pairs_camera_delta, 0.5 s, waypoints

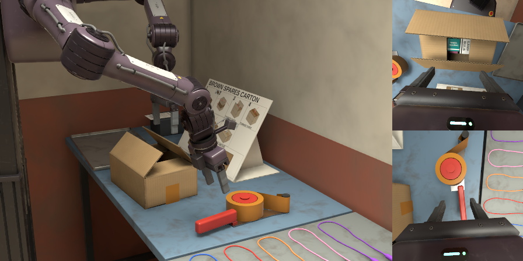R 57 144 1422, 27 84 47, 57 25 -78, 60. L -99 -17 1693, 1 96 30, -52 -25 82, 110. Base. Camera 1511, -1 -96 -30

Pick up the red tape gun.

R: position x=+9 y=+5 z=-6 rotation rx=-1.2 ry=-1.7 rz=+0.0 | L: position x=-1 y=+0 z=+0 | base forward=+0 left=+0 turn_left=+0.0
